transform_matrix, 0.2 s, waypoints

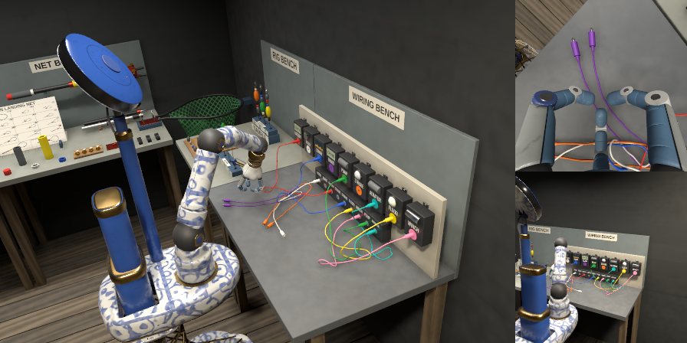R 403 339 899, -19 29 -94, 95 28 -11, 20, tips 0 -18 132, 15 9 132, -16 9 133. Base. Camera -93 -1289 1930, 28 83 -49, 92 -37 -10
matrix: -0.229 0.955 -0.190 0.403 0.916 0.278 0.290 0.339 0.330 -0.108 -0.938 0.899; gripper: 0.020; thumb: 0.000 -0.018 0.132; index: 0.015 0.009 0.132; middle: -0.016 0.009 0.133
base: 0.000 0.000 0.000

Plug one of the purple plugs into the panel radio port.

matrix: 0.124 0.947 -0.296 0.370 0.955 -0.032 0.294 0.348 0.269 -0.320 -0.909 0.896; gripper: 0.021; thumb: 0.000 -0.018 0.133; index: 0.016 0.009 0.133
